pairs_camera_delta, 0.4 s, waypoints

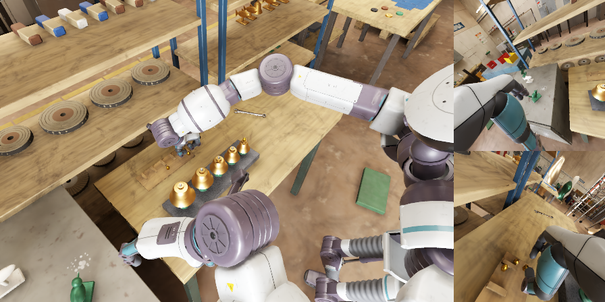R -168 -1 1235, -3 63 78, 68 -56 48, 12, tips 24 35 133, 26 81 135, 9 54 93. L -105 207 545, -3 63 78, 99 9 -4, 119, tips 21 14 152, 30 -130 154, 6 -130 154. Base. Camera 992, 3 -64 -77

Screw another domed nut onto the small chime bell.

R: position x=+0 y=+15 z=+17 rotation rx=-0.4 ry=+0.4 rz=-0.4 grip=+1 thumb thumb_x=+0 thumb_y=-1 thumb_z=+0 index index_x=+0 index_y=+0 index_z=+0 middle middle_x=+0 middle_y=+0 middle_z=+0 | L: position x=+0 y=+0 z=+0 | base forward=+0 left=+0 turn_left=+0.0
